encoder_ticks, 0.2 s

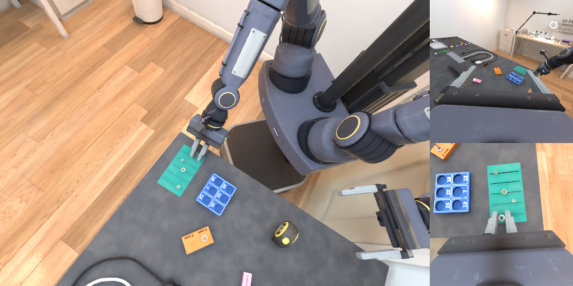R joints -40 50 -12 107 46 1 119, 479 89 797, 40 39 -83, 70 -72 0, 16. L joints 52 -15 -48 139 63 88 32, 223 376 1010, 97 -17 -15, -17 -99 1, 110. Torso joints 427. Camera 553 301 1444, -20 -34 -92, -96 26 11
1594,2617,1907,3269,2571,2057,3408,16,2639,1872,1502,3631,2761,3046,2415,110,427

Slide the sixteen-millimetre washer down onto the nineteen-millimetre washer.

1585,2616,1898,3268,2573,2063,3410,13,2639,1871,1503,3631,2761,3045,2416,110,427
